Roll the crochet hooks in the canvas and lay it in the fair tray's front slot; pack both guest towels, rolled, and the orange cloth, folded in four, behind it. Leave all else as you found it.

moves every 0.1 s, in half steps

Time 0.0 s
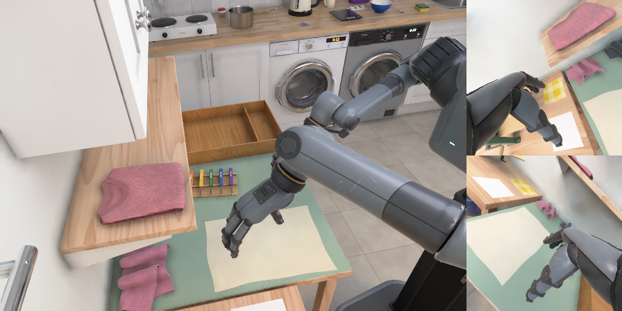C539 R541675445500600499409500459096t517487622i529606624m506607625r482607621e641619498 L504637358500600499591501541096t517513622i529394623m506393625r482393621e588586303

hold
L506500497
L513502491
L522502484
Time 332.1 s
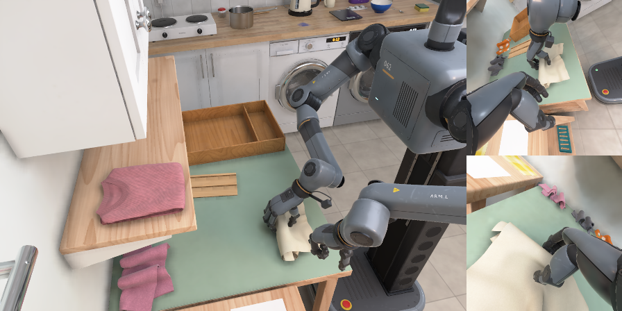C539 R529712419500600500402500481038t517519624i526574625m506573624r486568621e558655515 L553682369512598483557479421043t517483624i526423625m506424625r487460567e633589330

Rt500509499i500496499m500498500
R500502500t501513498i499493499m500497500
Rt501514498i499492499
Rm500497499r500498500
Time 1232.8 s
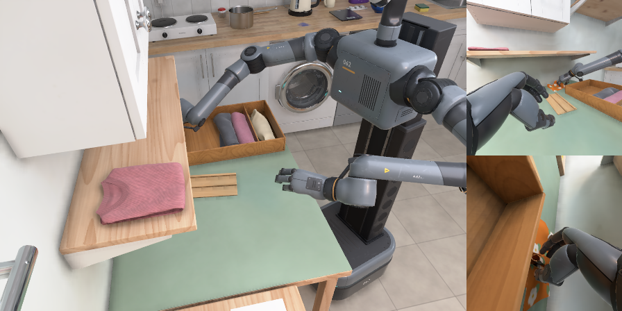C539 R411710511442580514477500403034t517523623i526573625m506574624r487540565e513638572 L534672430467570564591542502038t517480624i526425625m506425625r487460566e659635392

R500500500t500508498i500495499m500496499r500500498
Rt501512498i499493499m500495499r500500497
Rt501511498i499494499m500494499
R500500500t501508498i500495499m500495499r500500497
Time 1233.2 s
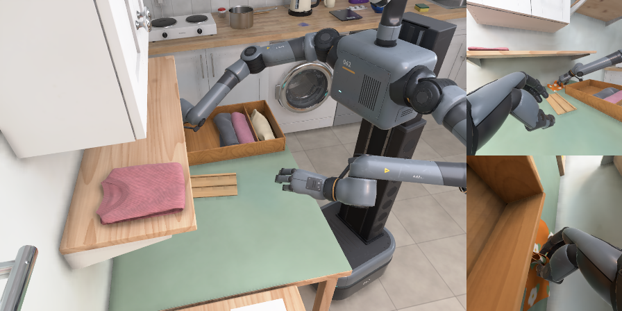C539 R411710511442580514477500403017t518533622i525566624m506568623r487541563e513638572 L534672430467570564591542502038t517480624i526425625m506425625r487460566e659635392

Rt500505499i500496500m500496500
Ri500497500m500497500r500500497
Rt500502500i500497500m500497500r500500497
R500500500t500503499i500496499m500497499
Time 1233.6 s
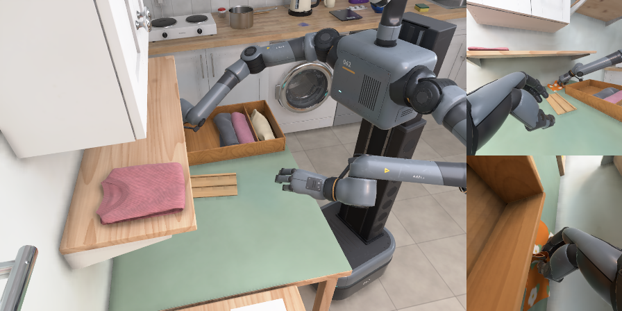C539 R410710511442580514477500403009t518538621i525562624m506564623r487541560e513638572 L534672430467570564591542502038t517480624i526425625m506425625r487460566e659635392

Rt500503499m500497499r500501497
Rt500504500m500497500
R498500500t500503500i500498500
Rt500503500i500498500m500498500r500501499
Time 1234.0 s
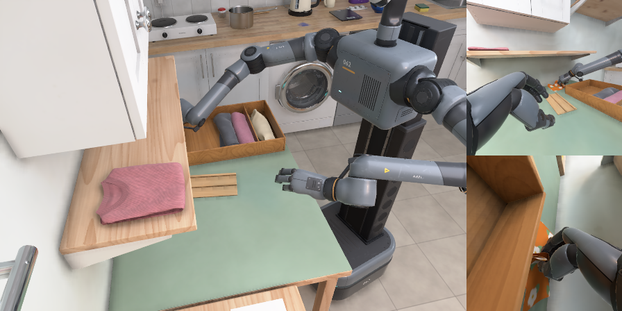C539 R410710511442580514477500403003t518541621i525559623m506561623r487542557e513638571 L534672430467570564591542502038t517480624i526425625m506425625r487460566e659635392

Rt500504499i500497500m500497500
Ri500496500
Ri500496499m500497499
Rt501505499i500496499m500497499
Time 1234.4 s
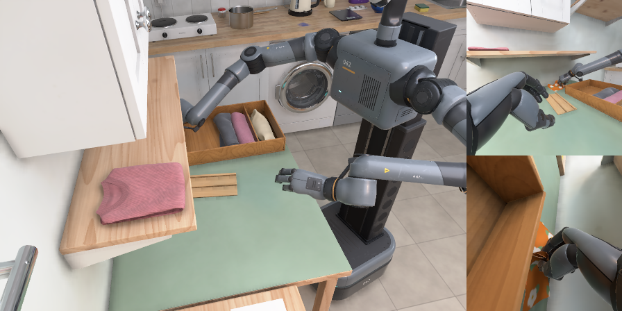C539 R410710511442580514477500403001t517541621i524558624m506559623r486543556e513638571 L534672430467570564591542502038t517480624i526425625m506425625r487460566e659635392

Rt501506498i500496499
Rm500497499
Ri500495499
Rm500497499
hold
R500502500t501507498m500497499
hold
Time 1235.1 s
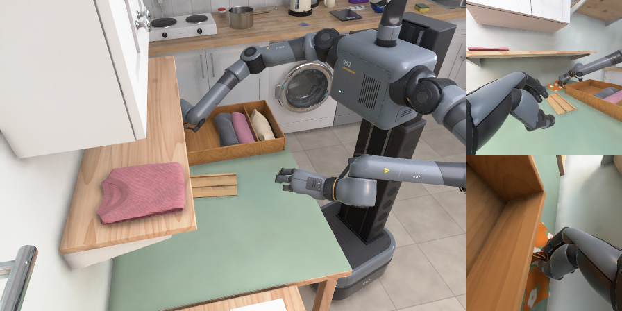C539 R410710511442580514477500403001t517540622i524558624m506558623r486543556e513638571 L534672430467570564591542502038t517480624i526425625m506425625r487460566e659635392

R500500500m500497499
Ri500495498
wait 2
Rm500496499
hold
R500498500
R500496500500500502500
R502492500500500504500t501508497
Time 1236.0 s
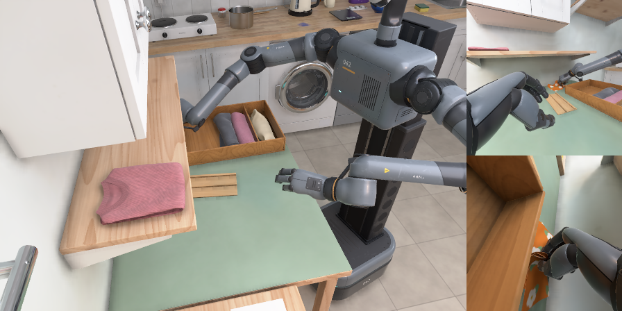C539 R410709511441579514477500403001t517540622i524558624m506558624r486543556e513638571 L534672430467570564591542502038t517480624i526425625m506425625r487460566e659635392

R504488500501500506500
R506484499501500508500
R508480497501500510500
R510474495501500510500
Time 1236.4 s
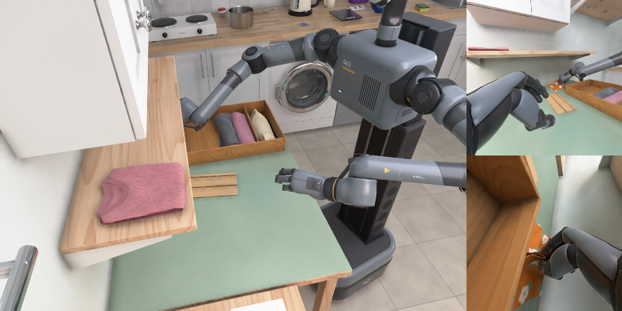C539 R411705510436575515477500403001t517540622i524558624m506558624r486543556e514640576 L534672430467570564591542501038t517480624i526425625m506425625r487460566e659635392

R511470493503500512500
R513468493503500514500
R517466490504500516500
R519464488504502518500
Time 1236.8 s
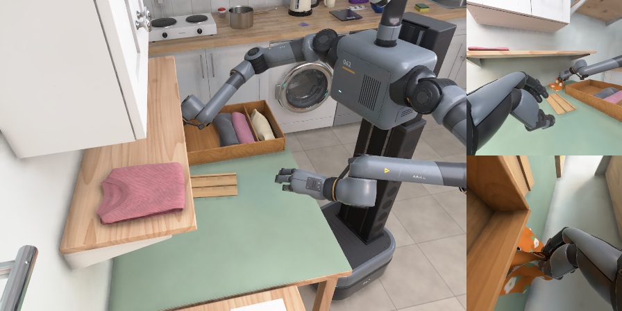C539 R414698508428568517477500403001t517540622i524558624m506558624r486543556e517643581 L534672430467570564591542501038t517480624i526425625m506425625r487460566e659635392

R522462484504502520500
R528462481506502521500
R532460479506504521500
R534460476504504520500
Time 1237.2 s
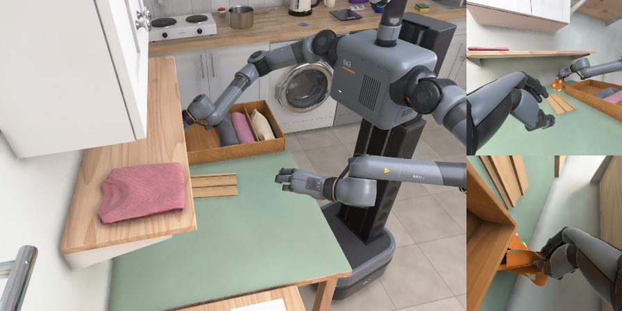C539 R420688504419555521474500403001t517540622i524558624m506558624r486543556e520649584 L534672430467570564591542501038t517480624i526425625m506425625r487460566e659635392

R536458474504504518500
R539458472506504516500e502502504
R543458469503506512500e498496500
R545460471503506508500
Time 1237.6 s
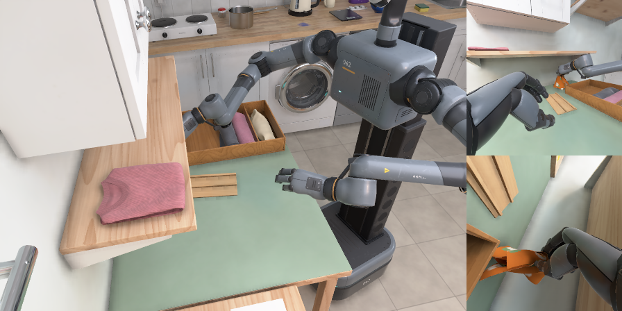C539 R429679498415546526471499404001t517540622i524558624m506558624r486543556e521650585 L534672430467570564591542502038t517480624i526425625m506425625r487460566e659635392

R545462471503504508500
R541468474503504506500
R534474478502504504500
R528480483502504504500
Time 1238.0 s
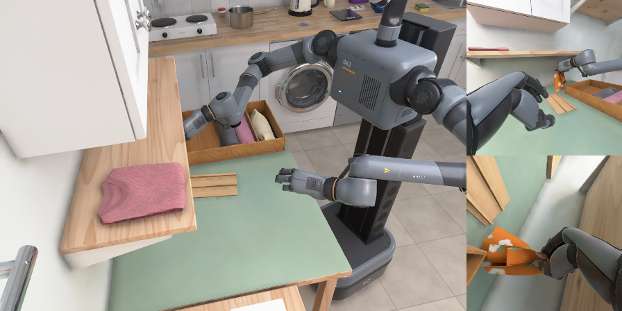C539 R438672493414542529468500405001t517540622i524558624m506558624r486543556e521650584 L534672430467570564591542501038t517480624i526425625m506425625r487460566e659635392

R523484486500502504500
R515490490
hold
hold
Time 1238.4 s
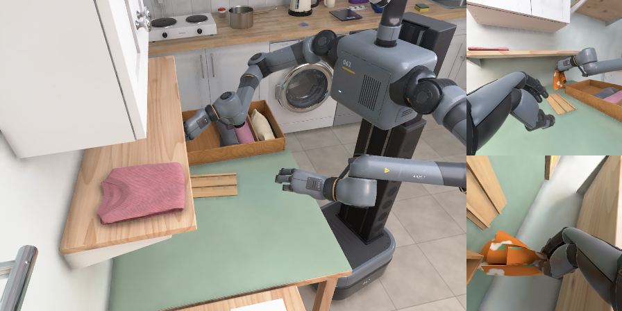C539 R440670491413541529468499405001t517540622i524558624m506558624r486543556e521650583 L534672430467570564591542502038t517480624i526425625m506425625r487460566e659635392

hold
hold
hold
hold
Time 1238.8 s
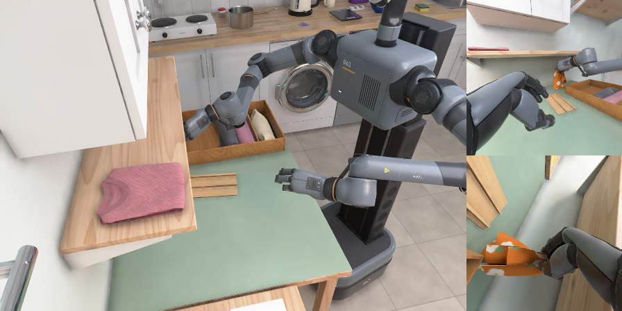C539 R440670491413541529468499405001t517540622i524558624m506558624r486543556e521650583 L534672430467570564591542502038t517480624i526425625m506425625r487460566e659635392

hold
hold
hold
R500498500
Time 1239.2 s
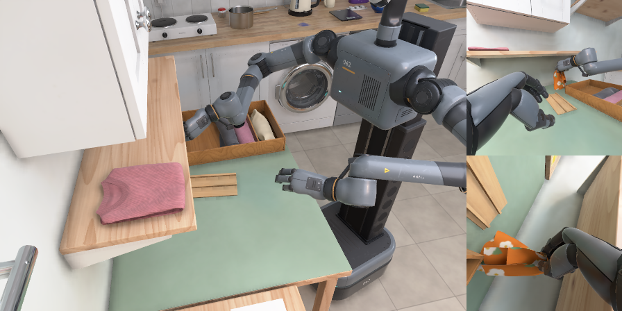C539 R440670491413541529468499405001t517540622i524558624m506558624r486543556e521650583 L534672430467570564591542502038t517480624i526425625m506425625r487460566e659635392

hold
hold
hold
hold
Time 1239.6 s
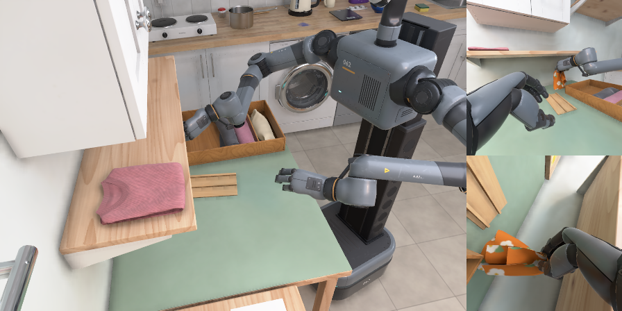C539 R440670491413541529468499405001t517540622i524558624m506558624r486543556e521650583 L534672430467570564591542502038t517480624i526425625m506425625r487460566e659635392

hold
hold
hold
hold
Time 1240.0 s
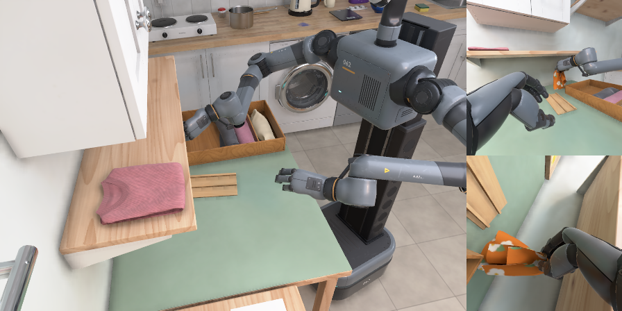C539 R440670491413541529468499405001t517540622i524558624m506558624r486543556e521650583 L534672430467570564591542502038t517480624i526425625m506425625r487460566e659635392

hold
hold
hold
hold
hold
